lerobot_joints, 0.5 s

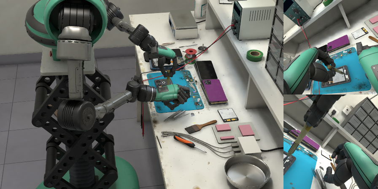R joints -7 32 -49 108 112 50 -86, 398 -94 815, 62 1 -79, 79 2 62, 16, tips 17 25 106, 17 68 107, 6 44 74, -10 41 66, -21 39 60. L joints 27 23 -68 121 -8 -102 83, 354 11 890, 6 -3 -100, -96 -27 -5, 5, tips 15 -38 124, 24 -57 125, 6 -58 125, -10 -43 56, -22 -42 51. Torso joints 340. Base. Camera 75 -1509 1888, 9 81 -58, 99 -12 -1
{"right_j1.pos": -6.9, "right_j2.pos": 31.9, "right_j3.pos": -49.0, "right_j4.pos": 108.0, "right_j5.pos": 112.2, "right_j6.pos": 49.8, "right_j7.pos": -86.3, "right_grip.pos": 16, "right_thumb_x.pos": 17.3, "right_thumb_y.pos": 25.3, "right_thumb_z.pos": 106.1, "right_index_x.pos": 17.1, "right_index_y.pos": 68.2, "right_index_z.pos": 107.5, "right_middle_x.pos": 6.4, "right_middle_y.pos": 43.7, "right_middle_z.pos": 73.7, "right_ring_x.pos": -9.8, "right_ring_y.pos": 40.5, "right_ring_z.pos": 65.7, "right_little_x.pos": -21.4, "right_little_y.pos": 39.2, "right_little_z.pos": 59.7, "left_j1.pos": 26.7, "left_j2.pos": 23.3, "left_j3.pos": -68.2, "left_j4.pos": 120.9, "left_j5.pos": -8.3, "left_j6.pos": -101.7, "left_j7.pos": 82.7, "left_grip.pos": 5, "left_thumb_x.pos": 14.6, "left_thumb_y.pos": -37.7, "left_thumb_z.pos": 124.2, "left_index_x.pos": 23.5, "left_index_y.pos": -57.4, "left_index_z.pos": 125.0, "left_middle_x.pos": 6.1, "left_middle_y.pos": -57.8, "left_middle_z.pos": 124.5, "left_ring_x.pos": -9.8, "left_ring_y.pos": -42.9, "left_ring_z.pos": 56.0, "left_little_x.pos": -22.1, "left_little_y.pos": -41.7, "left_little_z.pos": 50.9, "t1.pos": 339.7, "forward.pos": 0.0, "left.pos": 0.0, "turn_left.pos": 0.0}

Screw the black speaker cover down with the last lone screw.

{"right_j1.pos": -6.9, "right_j2.pos": 31.9, "right_j3.pos": -49.0, "right_j4.pos": 108.0, "right_j5.pos": 112.2, "right_j6.pos": 49.8, "right_j7.pos": -86.3, "right_grip.pos": 16, "right_thumb_x.pos": 17.4, "right_thumb_y.pos": 24.8, "right_thumb_z.pos": 106.7, "right_index_x.pos": 17.3, "right_index_y.pos": 68.3, "right_index_z.pos": 107.9, "right_middle_x.pos": 6.4, "right_middle_y.pos": 43.7, "right_middle_z.pos": 73.8, "right_ring_x.pos": -9.8, "right_ring_y.pos": 40.6, "right_ring_z.pos": 65.9, "right_little_x.pos": -21.3, "right_little_y.pos": 39.4, "right_little_z.pos": 59.5, "left_j1.pos": 26.7, "left_j2.pos": 22.9, "left_j3.pos": -68.4, "left_j4.pos": 120.7, "left_j5.pos": -8.6, "left_j6.pos": -101.8, "left_j7.pos": 82.8, "left_grip.pos": 0, "left_thumb_x.pos": 15.5, "left_thumb_y.pos": -47.2, "left_thumb_z.pos": 121.1, "left_index_x.pos": 22.3, "left_index_y.pos": -51.5, "left_index_z.pos": 123.0, "left_middle_x.pos": 6.1, "left_middle_y.pos": -53.0, "left_middle_z.pos": 122.8, "left_ring_x.pos": -9.9, "left_ring_y.pos": -43.1, "left_ring_z.pos": 56.4, "left_little_x.pos": -21.8, "left_little_y.pos": -41.7, "left_little_z.pos": 50.9, "t1.pos": 339.7, "forward.pos": -0.2, "left.pos": 0.0, "turn_left.pos": 0.0}
